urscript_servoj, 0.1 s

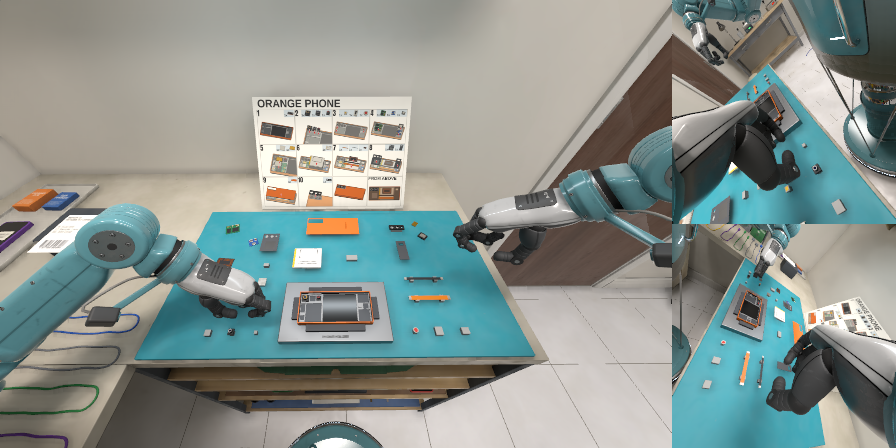R joints 46 65 -18 127 96 -83 -15, 400 -246 151, 0 0 -100, 42 91 0, 13, tips 17 27 106, 17 67 108, 6 43 74. L joints 36 51 -28 132 87 -85 -29, 338 165 54, -6 -1 -100, -3 100 -1, 8, tips 17 -30 106, 18 -64 108, 6 -43 74. Torso joints 261. Base. Head 0 46. Camera 167 0 467, 70 0 -72, 0 -100 0
servoj([0.8029, 1.1267, -0.3135, 2.2146, 1.6691, -1.4503, -0.2679]) # right
rq_move(220) # right
set_thumb([0.017, 0.027, 0.106]) # right
set_index([0.017, 0.067, 0.108]) # right
set_middle([0.006, 0.043, 0.074]) # right
servoj([0.6237, 0.8818, -0.4875, 2.2951, 1.5251, -1.4776, -0.5054]) # left
rq_move(233) # left
set_thumb([0.017, -0.030, 0.106]) # left
set_index([0.018, -0.064, 0.108]) # left
set_middle([0.006, -0.043, 0.074]) # left
set_torso([0.261])
set_base([0.000, 0.000, 0.0000])
set_head([-0.0002, 0.8001])

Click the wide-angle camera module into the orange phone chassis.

servoj([0.8039, 1.1262, -0.3147, 2.2139, 1.6681, -1.4516, -0.2682]) # right
rq_move(219) # right
set_middle([0.006, 0.044, 0.074]) # right
servoj([0.5186, 0.9693, -0.4359, 2.2820, 1.5796, -1.4365, -0.6144]) # left
set_middle([0.006, -0.043, 0.075]) # left
